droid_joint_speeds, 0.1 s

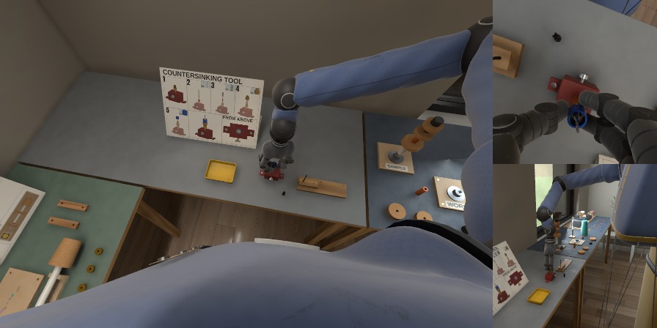R joints 75 37 -111 119 -69 -25 79, 531 -150 86, 0 0 -100, -1 100 0, 9, tips 0 -18 176, 15 14 177, -15 14 178. Torso joints 919. Camera 121 -12 915, 46 -3 -89, -7 -100 0

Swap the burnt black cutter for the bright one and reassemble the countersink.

[-0.11, 0.03, 0.14, -0.01, -0.09, -0.04, 1.75, 1.00, 0.000, 0.000, 0.000, 0.000, 0.000, 0.000, 0.000, 0.000, 0.000, 0.003]
